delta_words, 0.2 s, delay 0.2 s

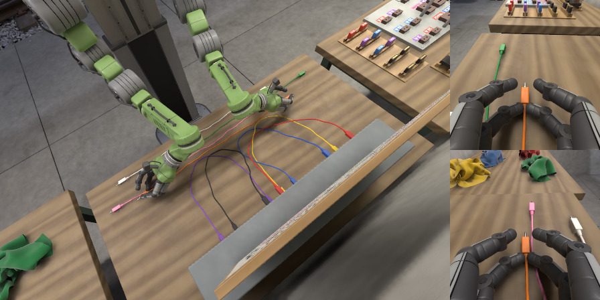R -344 681 186, -71 50 -50, -58 0 81, 20, tips 18 -18 146, 18 18 146, -18 10 145, -18 -8 144. L 177 680 555, 70 50 50, 58 0 -81, 20, tips 18 18 147, 18 -18 147, -18 -9 144, -18 9 144. Base. Camera 710, -9 90 43, 100 10 0

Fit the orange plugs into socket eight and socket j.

R left 8 up 63 away 8 ccw 2 open 1t500500500i500500500m500483491r500517491 L left 10 up 62 away 9 cw 2 close 1i500499500m500516492r500484492 B500500500
